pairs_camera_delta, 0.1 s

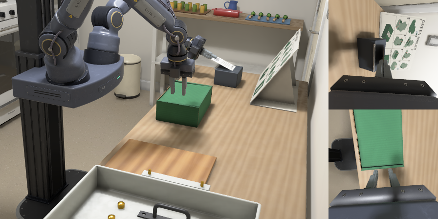R 51 -67 1434, 4 82 57, 95 14 -27, 30. L 238 -249 1927, 85 50 -17, 37 -79 -49, 0. Base. Camera 644, 6 -91 -40

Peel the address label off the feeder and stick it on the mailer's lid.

R: position x=+0 y=+0 z=+0 rotation rx=+0.0 ry=+0.0 rz=-0.1 | L: position x=-8 y=-27 z=-7 rotation rx=+0.2 ry=-0.1 rz=+0.1 grip=+1 | base forward=+0 left=+0 turn_left=+0.0
